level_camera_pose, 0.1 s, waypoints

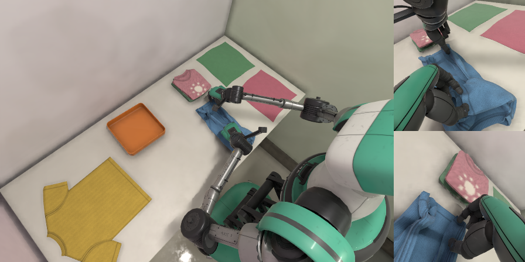R 183 964 669, 10 99 7, -64 0 77, 20, tips 15 23 124, 15 71 126, 7 44 74, -10 40 66, -21 39 59. L 276 944 484, 34 93 16, 45 0 -90, 10, tips 15 -30 123, 16 -65 125, 6 -44 69, -10 -41 61, -21 -40 56. Base. Camera 992, 9 88 46, 100 -10 0
R546741417510599507436500577020t500500500i500500500m500500500r500500500l500500500 L569736371534593516545500410010t500500500i500500500m500500500r500500500l500500500 B500500500

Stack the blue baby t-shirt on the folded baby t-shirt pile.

R546741417505600504432501573020t500499500m500500499r500500499 L564730368534593516544500410018t499506501i499494501m500500502r500499501l500500502
